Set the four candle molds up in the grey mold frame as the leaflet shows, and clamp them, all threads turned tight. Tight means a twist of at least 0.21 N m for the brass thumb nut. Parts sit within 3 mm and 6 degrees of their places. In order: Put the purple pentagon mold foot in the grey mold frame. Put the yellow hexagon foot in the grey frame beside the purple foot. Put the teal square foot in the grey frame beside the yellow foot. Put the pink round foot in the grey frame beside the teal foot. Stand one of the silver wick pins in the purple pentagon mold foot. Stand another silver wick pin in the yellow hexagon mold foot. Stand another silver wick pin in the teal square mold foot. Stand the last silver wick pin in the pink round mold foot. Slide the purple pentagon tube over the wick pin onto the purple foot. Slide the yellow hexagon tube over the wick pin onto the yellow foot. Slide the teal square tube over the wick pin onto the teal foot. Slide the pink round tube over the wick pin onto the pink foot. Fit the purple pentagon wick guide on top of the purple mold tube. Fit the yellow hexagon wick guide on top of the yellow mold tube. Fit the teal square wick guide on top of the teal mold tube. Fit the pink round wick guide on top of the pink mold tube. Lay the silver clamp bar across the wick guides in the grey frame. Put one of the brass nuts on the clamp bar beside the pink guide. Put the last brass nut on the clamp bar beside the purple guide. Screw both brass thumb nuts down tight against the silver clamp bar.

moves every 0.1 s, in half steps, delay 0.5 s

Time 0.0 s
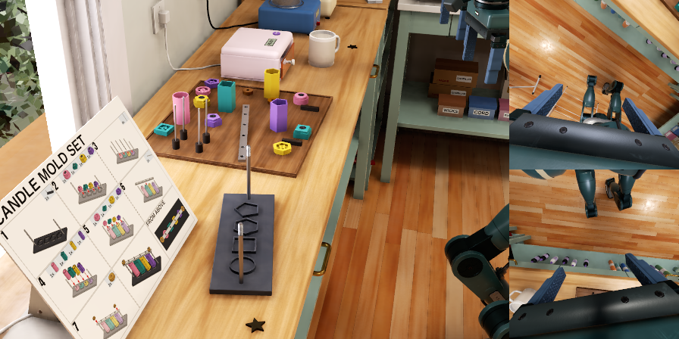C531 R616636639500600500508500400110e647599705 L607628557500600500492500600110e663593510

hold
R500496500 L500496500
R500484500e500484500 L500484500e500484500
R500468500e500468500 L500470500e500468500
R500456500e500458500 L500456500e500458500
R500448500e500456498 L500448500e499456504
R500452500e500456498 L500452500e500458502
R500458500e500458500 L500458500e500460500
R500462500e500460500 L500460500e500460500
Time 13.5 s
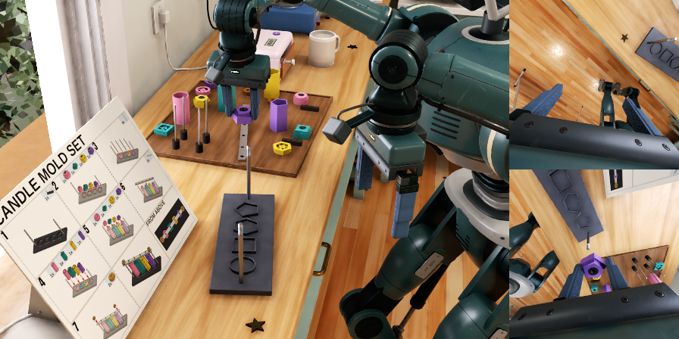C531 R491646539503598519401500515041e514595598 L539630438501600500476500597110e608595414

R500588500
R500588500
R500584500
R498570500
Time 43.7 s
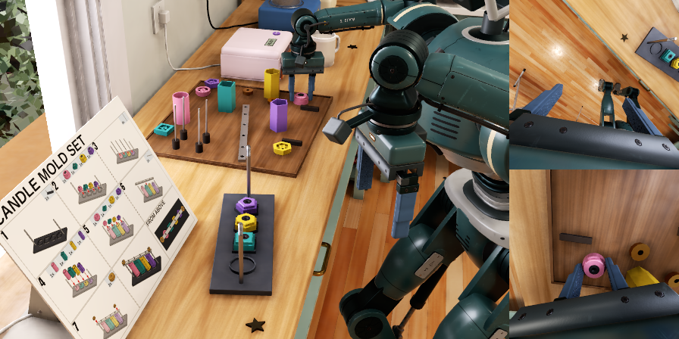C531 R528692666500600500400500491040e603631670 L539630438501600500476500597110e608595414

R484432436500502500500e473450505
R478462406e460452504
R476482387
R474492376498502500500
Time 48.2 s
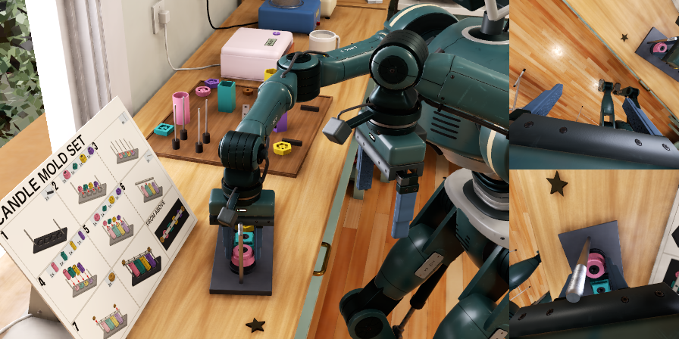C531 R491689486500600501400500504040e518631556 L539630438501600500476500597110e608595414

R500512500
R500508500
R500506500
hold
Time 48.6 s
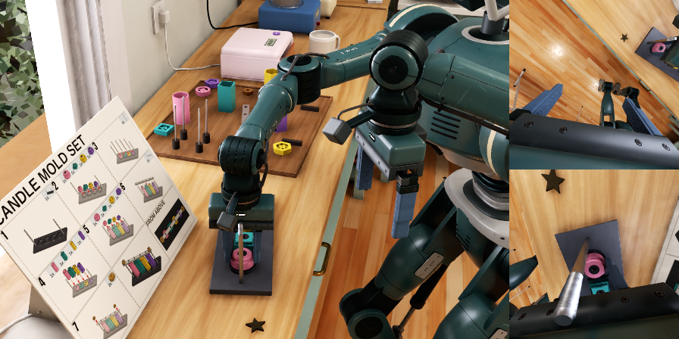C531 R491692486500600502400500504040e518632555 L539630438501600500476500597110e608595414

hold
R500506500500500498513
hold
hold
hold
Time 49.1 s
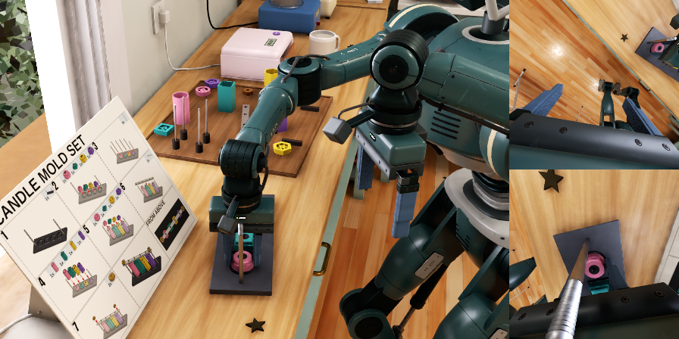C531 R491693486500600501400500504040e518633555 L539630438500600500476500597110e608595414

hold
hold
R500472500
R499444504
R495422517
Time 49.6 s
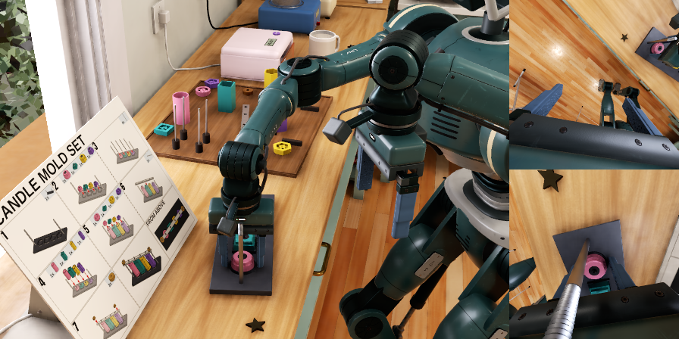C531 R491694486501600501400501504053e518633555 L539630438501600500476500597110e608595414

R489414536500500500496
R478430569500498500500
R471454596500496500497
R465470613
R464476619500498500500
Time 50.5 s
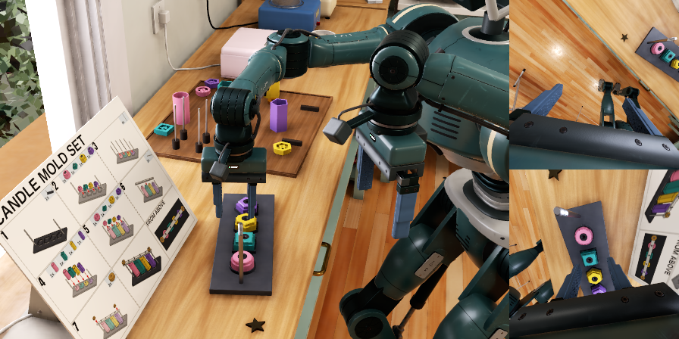C531 R485672503500600501400500502047e510622577 L539630438501600500476500597110e608595414

R464480619500498498500
R464480619500496498495
R462480619500496500500
R464478619
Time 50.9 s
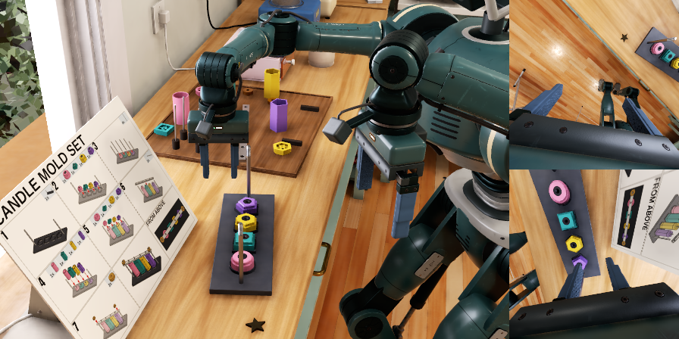C531 R477668529500600501400500500042e508620600 L539630438501600500476500597110e608595414

R464478619500498500500
R464478619500496500495
R464480619
R464480617502496500496
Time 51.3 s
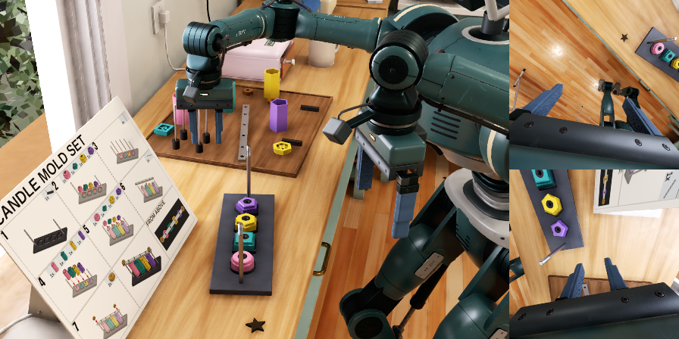C531 R469663555500600500400500497037e511619619 L539630438501600500476500597110e608595414

R466482611502496500500
R467486604500496500500
R473504586
R478526569
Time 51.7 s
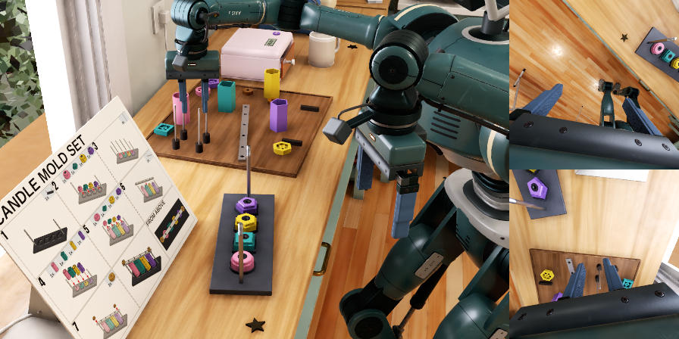C531 R461658581500600500400500495032e517619632 L539630438501600500476500597110e608595414

R487540542
R495540517
R499526504
R500510500
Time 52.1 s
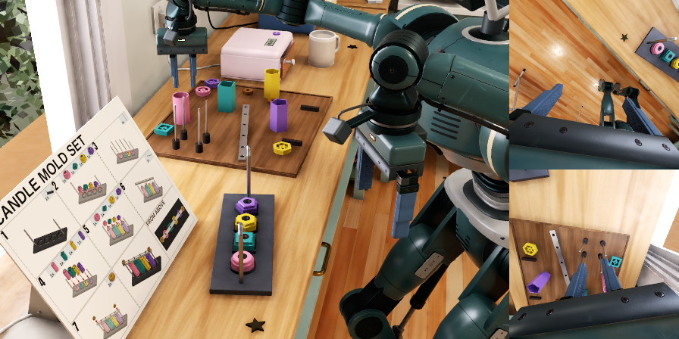C531 R454655605500600500400500492028e520618637 L539630438501600500476500597110e608595414

hold
hold
hold
R498522498
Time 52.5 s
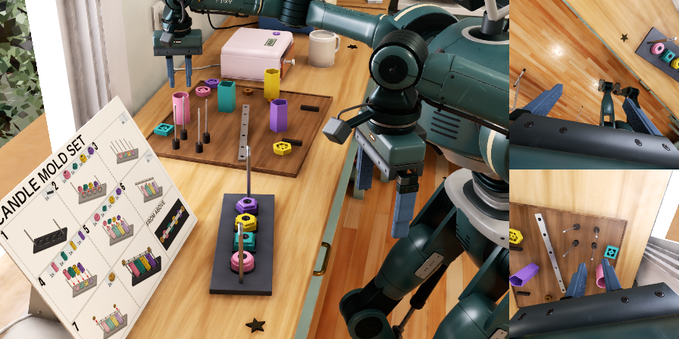C531 R452663613500600500400500492028e521621639 L539630438501600500476500597110e608595414

R498546498500498500497e503510505
R500562500
R500564500
R500560500
R500548500
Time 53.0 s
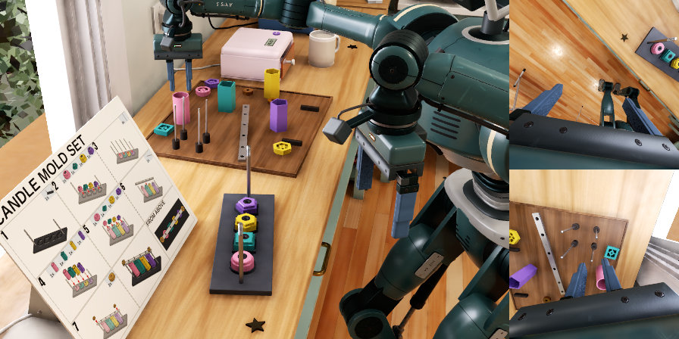C531 R452664613500600500400500492028e521622639 L539630438501600500476500597110e608595414

R500526500
hold
hold
R500500500500500500475
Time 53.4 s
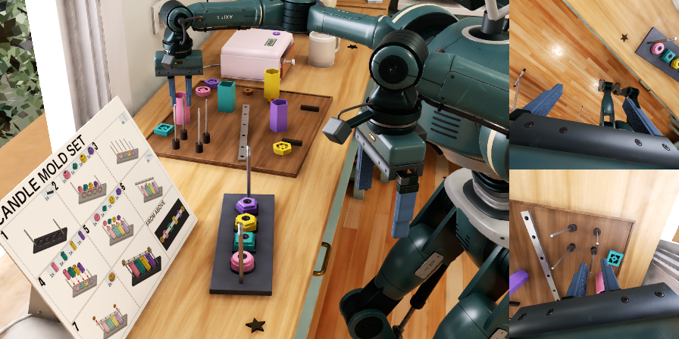C531 R452677612500600500400500491025e521626640 L539630438501600500476500597110e608595414

R500500500
hold
hold
hold
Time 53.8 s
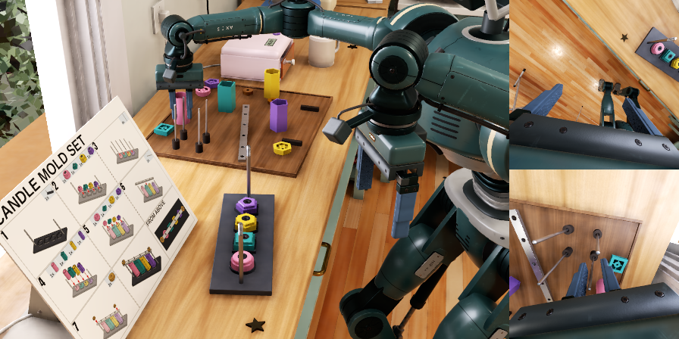C531 R452682612500600500400500491025e521627640 L539630438501600500476500597110e608595414

hold
hold
hold
R500472500
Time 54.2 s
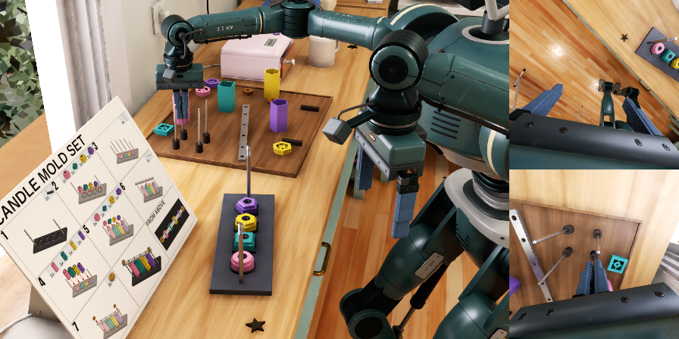C531 R452682612500600500400500491003e521627640 L539630438501600500476500597110e608595414

R500442500
R500408500
R500390498
R504382493
R510390482
R522418460500502500500
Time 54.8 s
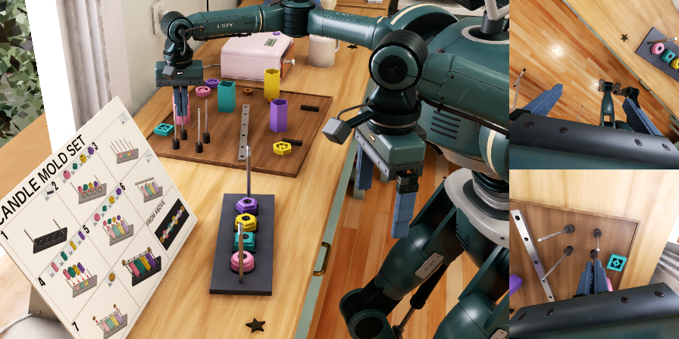C531 R452676612500600500400500491003e521625640 L539630438501600500476500597110e608595414

R534448433500504500500
R545474407500504500500e500478492
R552492392500504500500e496476487
R557498387500506500500e492484480
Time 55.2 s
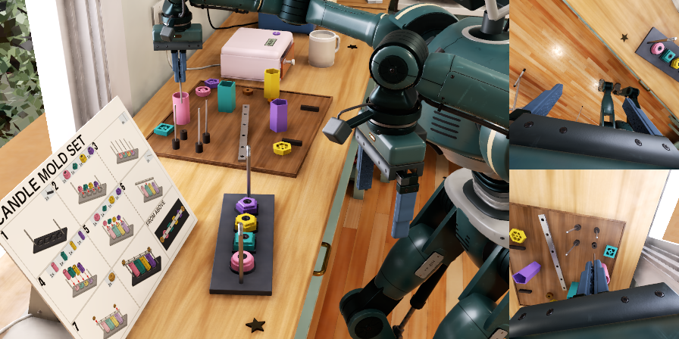C531 R452651611500600500400500491003e520616637 L539630438501600500476500597110e608595414

R558500385498506498500
R558500385498504498500
R555500387498504500500
R558500385498506500500
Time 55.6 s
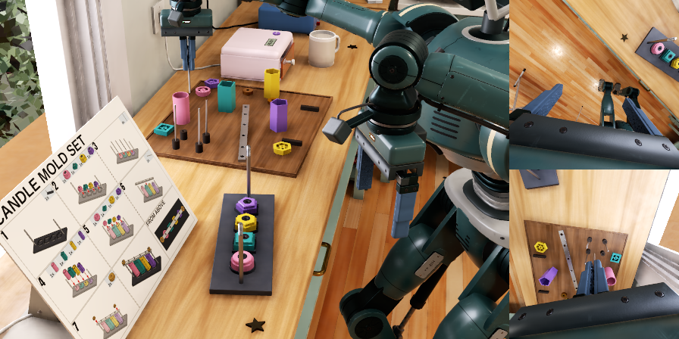C531 R463644589499600501400499495003e520611635 L539630438501600500476500597110e608595414

R558498385
R555498387500504500500
R554502391500506500500e484482427
R547518405
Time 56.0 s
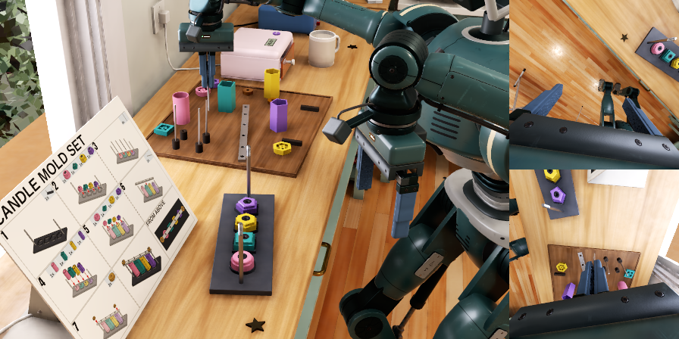C531 R474644568500600500400500498003e516609626 L539630438501600500476500597110e608595414

R537536426498504500500
R524560454
R511576476
R504584491
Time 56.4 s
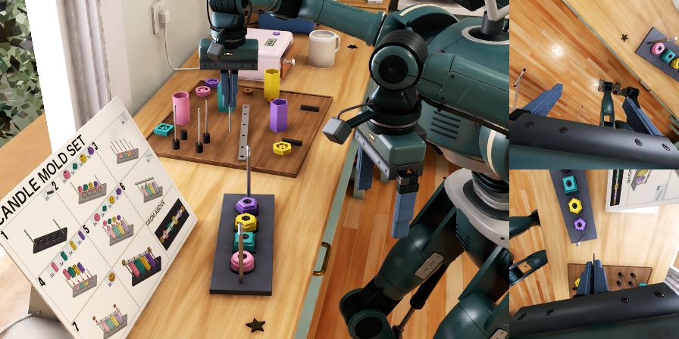C531 R486644543500600500400500502003e512607611 L539630438501600500476500597110e608595414

R501582496
R500570500
R500554500
R500528500
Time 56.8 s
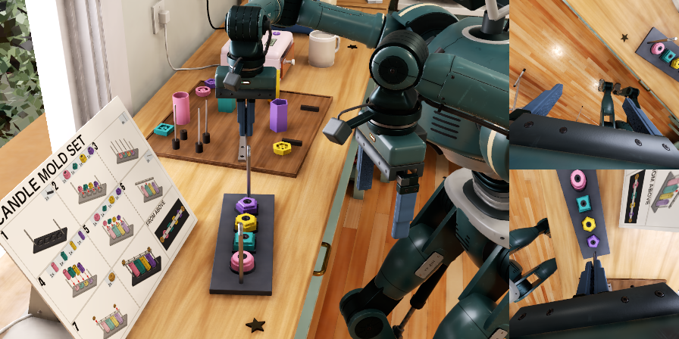C531 R492656532500600500400500504003e509611604 L539630438501600500476500597110e608595414

hold
hold
R500500500
hold
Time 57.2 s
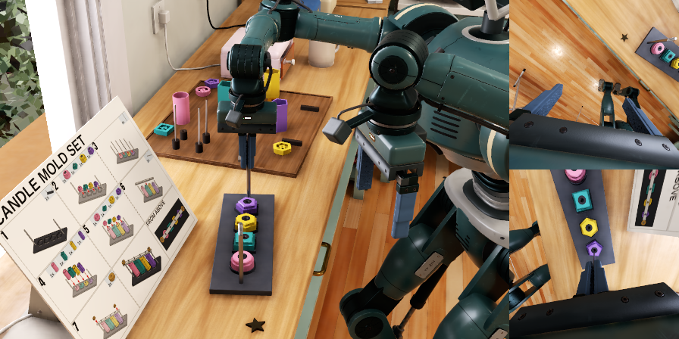C531 R493672531500600499400500504003e508618605 L539630438501600500476500597110e608595414

hold
R498502502
R498504502
R498508500498500498500
R500512500
R500516500500500500500
R500518500
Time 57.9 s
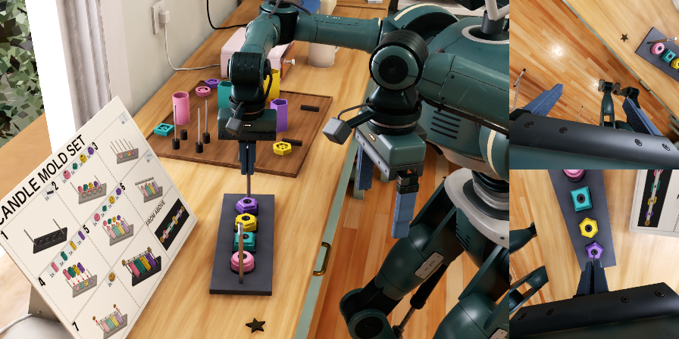C531 R492672531500600499400500504003e508619605 L539630438501600500476500597110e608595414

R500520500
R500522500
R500518500
R500512500
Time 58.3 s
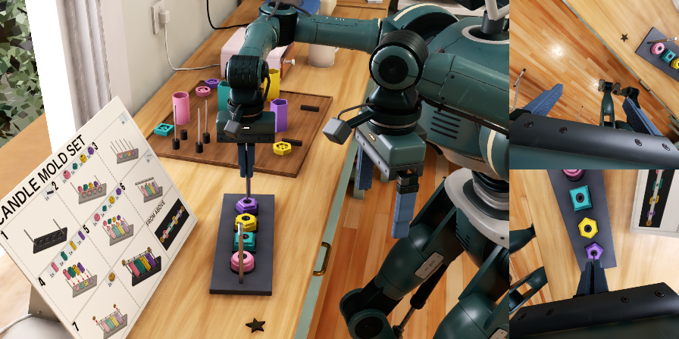C531 R492675531501600499400501504003e508620605 L539630438501600500476500597110e608595414

R500506500
hold
hold
R500504500500500500519
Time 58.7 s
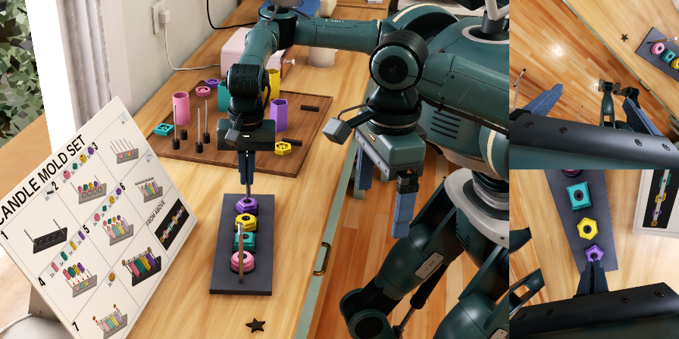C531 R492679531501600499400501504003e508622605 L539630438501600500476500597110e608595414

hold
hold
hold
hold
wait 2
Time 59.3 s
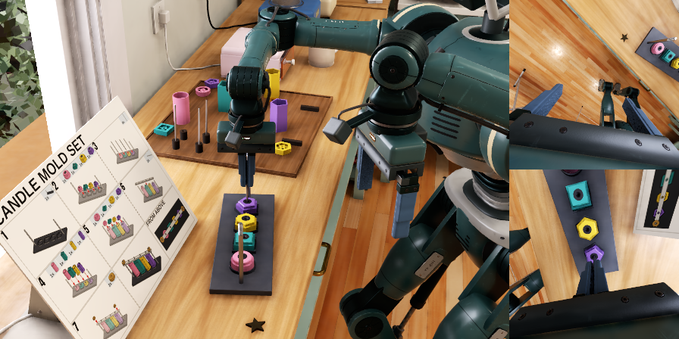C531 R492679531501600499400501504010e508623605 L539630438501600500476500597110e608595414

hold
R500472500
R500440502
R496414509
R494404521e509448514
R484422550500498500500
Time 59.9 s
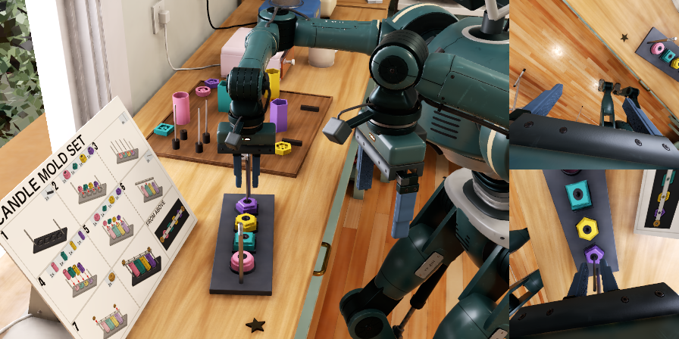C531 R492680531501600499400501504022e508623605 L539630438501600500476500597110e608595414

R474450578500496500503
R465480603500494498500
R458494618502494500500
R457502624502494500500
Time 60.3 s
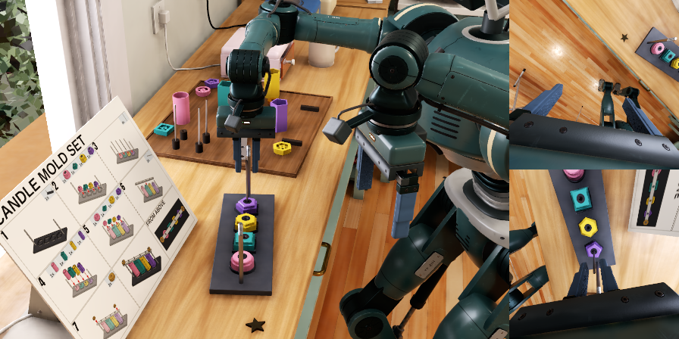C531 R492666533500600499400500504022e509614607 L539630438501600500476500597110e608595414

R459502624500494500504
R459500624500496500500
R457500622502496500503
R457502622502494500500e537502552
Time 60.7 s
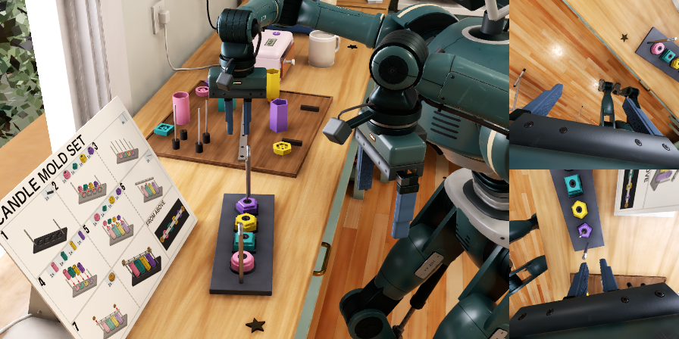C531 R484656554500600499400500500022e514613623 L539630438501600500476500597110e608595414

R460504618502494500500
R465508605502494500500
R471518586
R481530555
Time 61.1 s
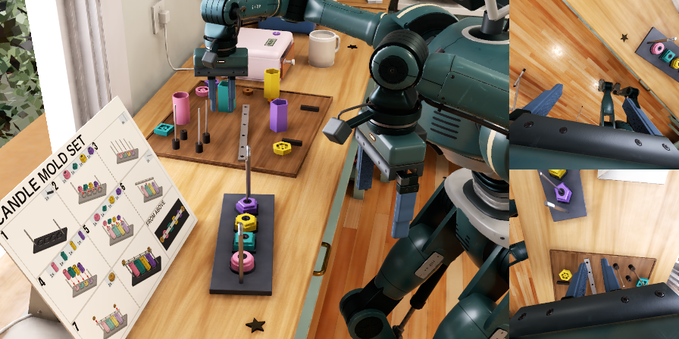C531 R475656581500600499400500496027e521617639 L539630438500600500476500597110e608595414

R490536529
R496524511
hold
hold
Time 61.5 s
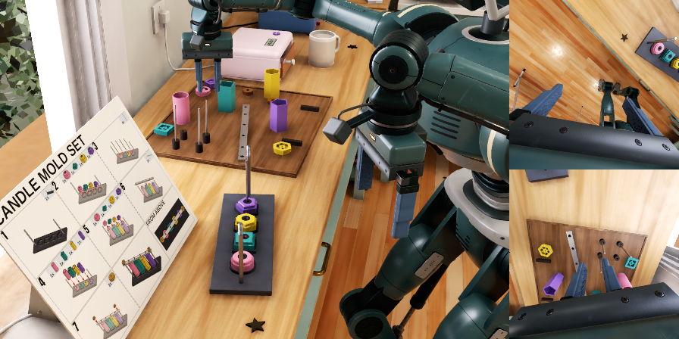C531 R468658602501600500400500492027e527618646 L539630438500600500476500597110e608595414

R500500498
hold
hold
hold
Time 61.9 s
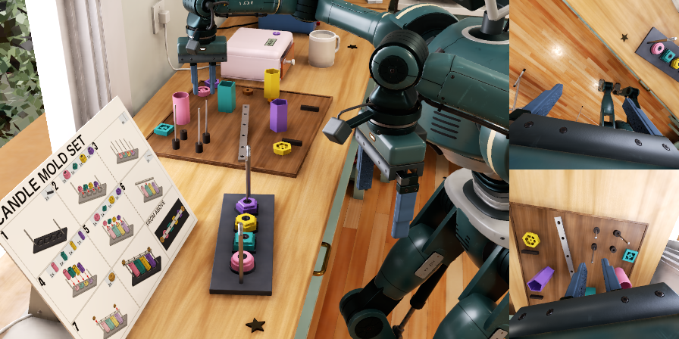C531 R466664608500600500400500492027e528620648 L539630438501600500476500597110e608595414

R502524500500498500500
R502546500500498500497
R502560500
R500562500
R500558500
R500546500
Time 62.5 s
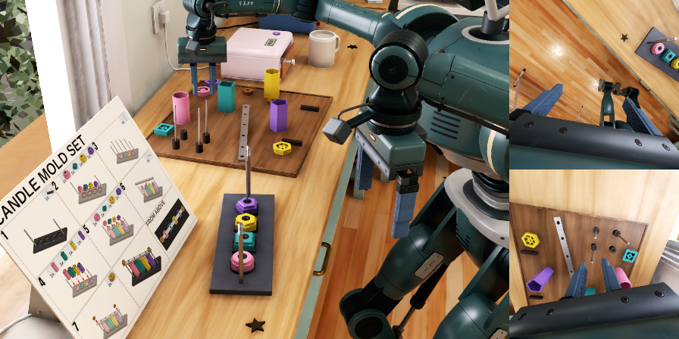C531 R466665608500600500400500492027e528620648 L539630438501600500476500597110e608595414

R500526500
hold
hold
R500500500500500500475
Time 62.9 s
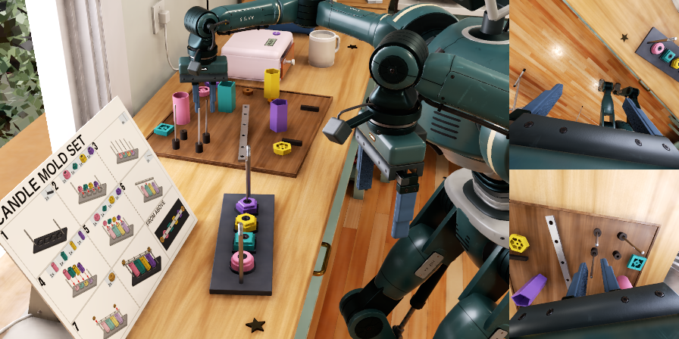C531 R466678608500600500400500492024e529625649 L539630438501600500476500597110e608595414

hold
hold
hold
hold
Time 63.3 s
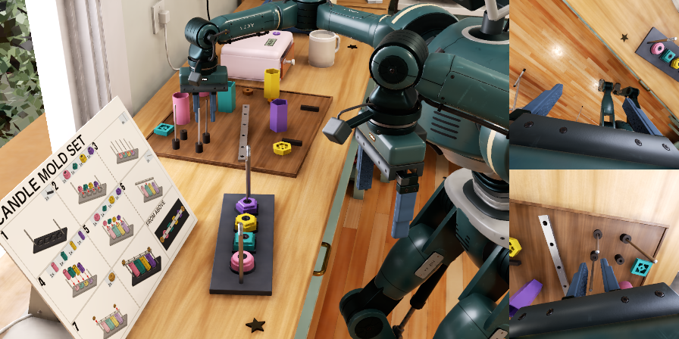C531 R466682608500600500400500492024e529626649 L539630438501600500476500597110e608595414

hold
hold
hold
R500474500
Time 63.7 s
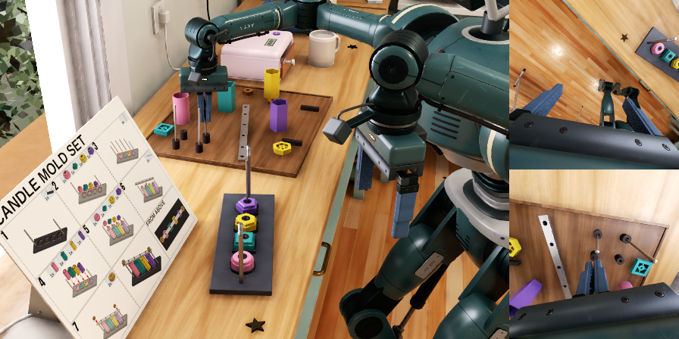C531 R466682608500600500400500492003e529626649 L539630438501600500476500597110e608595414

R500444498
R505418483
R511412464e491464486
R518426432500502500500
R525448403500504500500
R531466386500504500500
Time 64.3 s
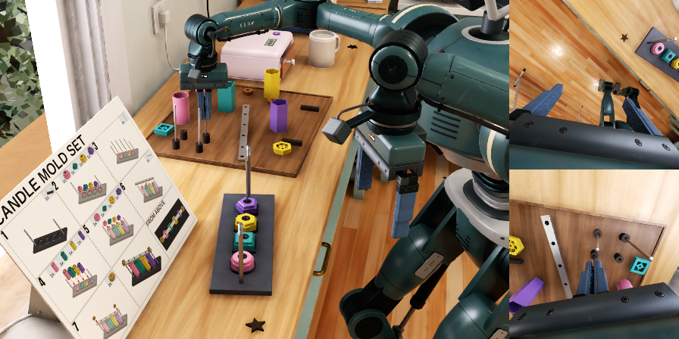C531 R466676608500600500400500492003e529624649 L539630438501600500476500597110e608595414

R534474382500506500500
R534474380500506500500
R532474380500504498500
R532476380500504498500
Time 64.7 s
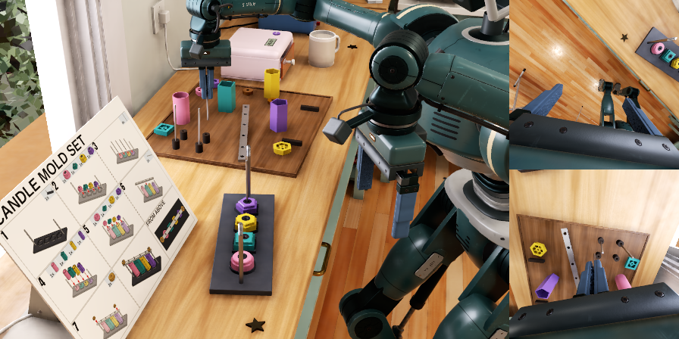C531 R470660594500600500400500493003e525618644 L539630438501600500476500597110e608595414

R534476380500504500500e470472416
R534474380500504502500
R532474380500506500500
R532476380500506500500
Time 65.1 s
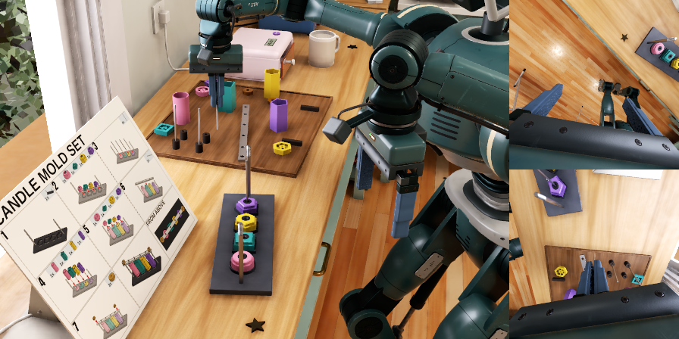C531 R478654565500600501400500497003e517614630 L539630438501600500476500597110e608595414

R532478382500504500500
R529492398498504500500
R525514417498504500500
R514546448
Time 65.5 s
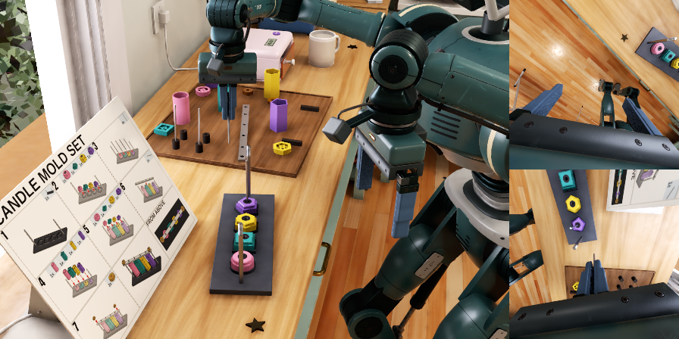C531 R485648539500600502400500501003e511608610 L539630438501600500476500597110e608595414

R506570471
R502584488
R501584496
R500572500
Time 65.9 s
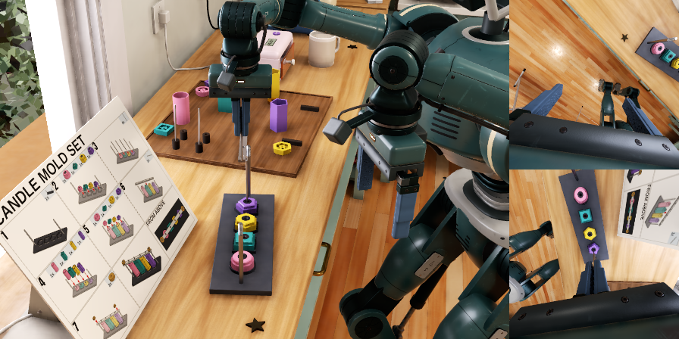C531 R491648520501600501400501504003e510606590 L539630438501600500476500597110e608595414

R500552502
R500528502
hold
hold
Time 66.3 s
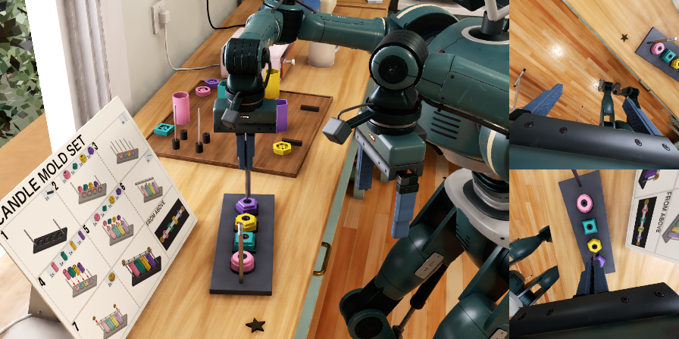C531 R492664516501600501400501504003e508614588 L539630438501600500476500597110e608595414

hold
hold
R498504500
R498510502
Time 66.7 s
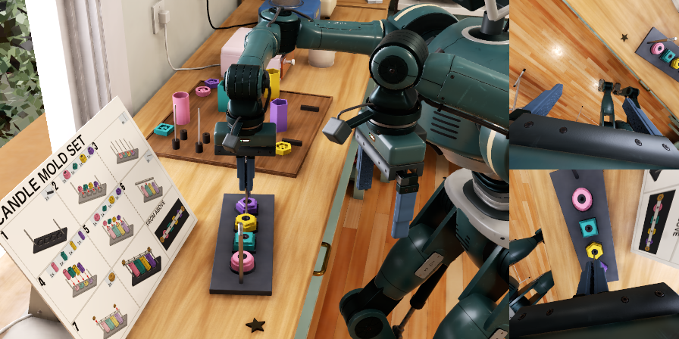C531 R492671516501600501400501504003e508618588 L539630438501600500476500597110e608595414

R498514502
R498514500
R500516500
R500518500
R500518500
R500520500
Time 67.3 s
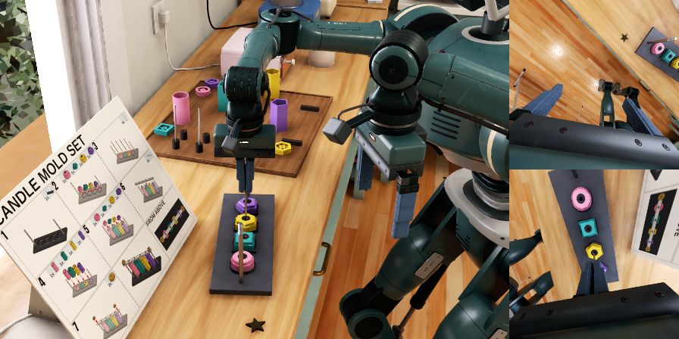C531 R492673516501600501400501504003e508619589 L539630438501600500476500597110e608595414

R500516500
R500512500
R500506500
hold
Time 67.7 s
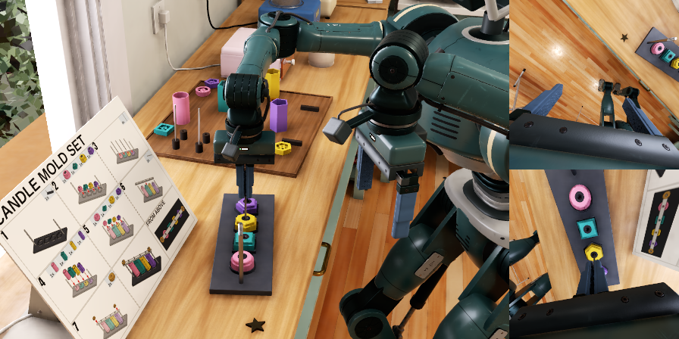C531 R492677516501600501400501504003e508621589 L539630438501600500476500597110e608595414

hold
R500506500500500500519
hold
hold
hold
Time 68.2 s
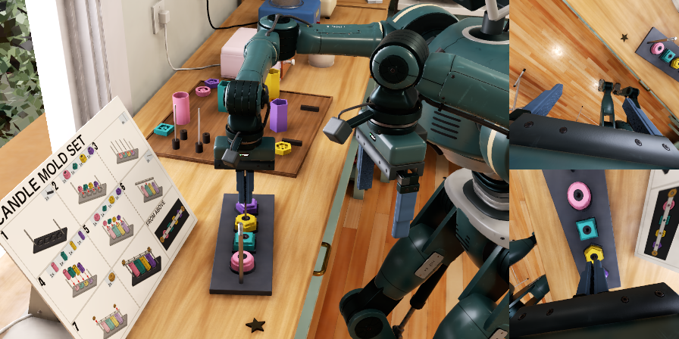C531 R492679516500600501400500504003e508622589 L539630438500600500476500597110e608595414

hold
hold
R500472500
R500440502
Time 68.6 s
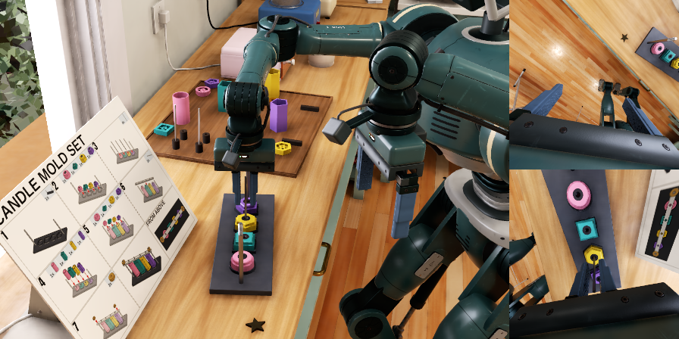C531 R492680516501600501400500504022e508622589 L539630438501600500476500597110e608595414

R496412507
R490404518
R477422544500498500500
R463452572e505472558
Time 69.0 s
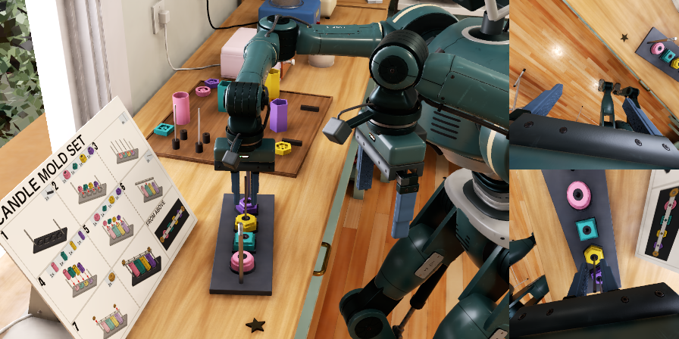C531 R492678516501600501400501504022e508621589 L539630438501600500476500597110e608595414

R452480597500496500500
R444494609500494500503
R440502615500494500500
R440502617500496500500
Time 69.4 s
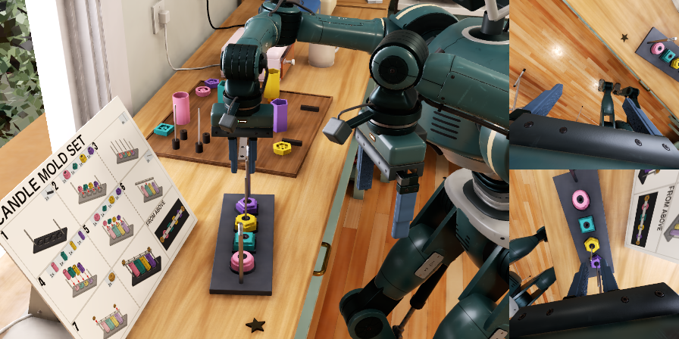C531 R489659521500600501400500504022e509612592 L539630438501600500476500597110e608595414

R442502617500496500500
R442502615500496500500
R440502615500496500500
R440504615500494500500
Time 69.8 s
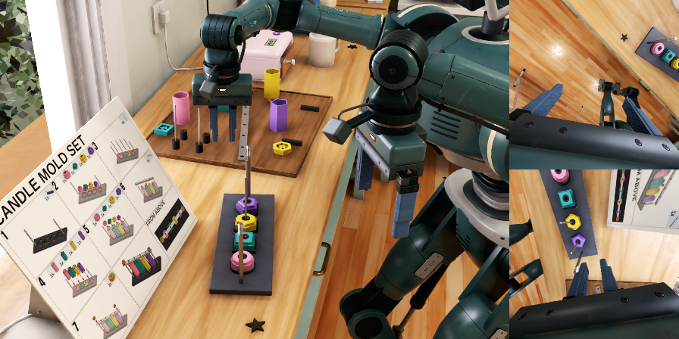C531 R476657546500600500400500500025e510612610 L539630438501600500476500597110e608595414

R440504615500494500503
R443504611502496500500
R450508598502496500500
R459516582500496500500
